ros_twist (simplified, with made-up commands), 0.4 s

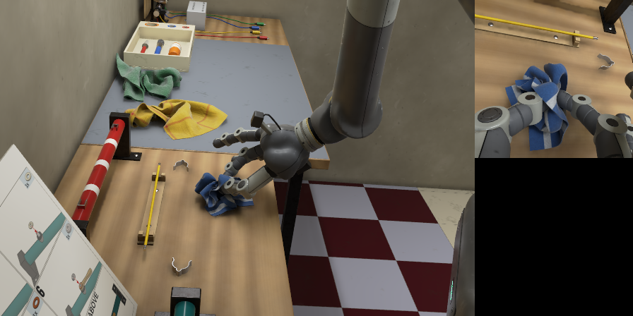R 563 -261 46, 73 16 -67, 39 -90 21, 1, tips 0 -14 176, 30 94 176, 0 11 178, -30 94 176. Base. Camera 235 560 586, 31 -82 -48, -91 -40 9

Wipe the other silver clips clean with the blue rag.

twist: {linear: {x: -0.017, y: -0.012, z: -0.020}, angular: {x: 0.00, y: 0.00, z: 0.00}}
gripper: {position: 0.000}
thumb: {thumb_x: 0.000, thumb_y: -0.020, thumb_z: 0.010}
index: {index_x: 0.000, index_y: -0.005, index_z: 0.000}
middle: {middle_x: 0.000, middle_y: 0.030, middle_z: 0.017}
ring: {ring_x: 0.000, ring_y: -0.003, ring_z: 0.003}
cmd_vel: {linear: {x: 0.000, y: 0.000}, angular: {z: 0.000}}
